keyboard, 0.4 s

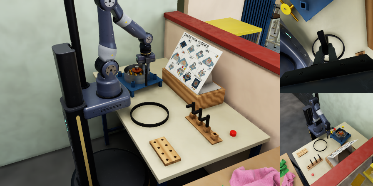R 22 732 1432, 0 100 -2, 95 0 30, 14. Base. Camera 965, -1 53 85, 100 2 0

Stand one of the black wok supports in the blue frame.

> a61 f9 w66 e16 x13
